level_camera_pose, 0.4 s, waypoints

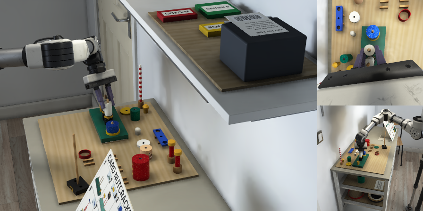R -194 930 1714, 27 87 -42, -84 0 -54, 27. Base. Camera 1044, 0 48 88, 100 1 0
R452732678527587458416500446027 B500500500

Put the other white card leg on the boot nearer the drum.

R452732678528587458416500445042 B499500500
